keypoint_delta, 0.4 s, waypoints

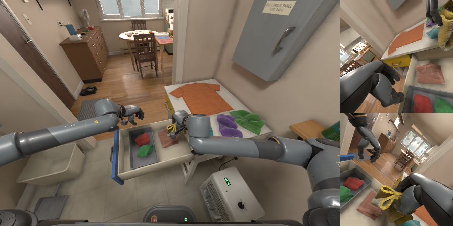R 37 473 362, -7 98 17, -31 -18 94, 4, tips 18 39 122, 25 60 125, 6 60 124, -13 54 121. L -192 515 440, 5 100 8, -52 9 -85, 31, tips 17 -23 124, 26 -71 125, 6 -71 125, -15 -71 121. Base. Head 0 46. Camera 1416, 0 72 70, 100 0 0

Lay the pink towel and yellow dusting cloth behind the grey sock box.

R476651493500500498505503490t502519492i499487495m500495498r500501500 L500500500t500500500i500501500m500499500r500500500
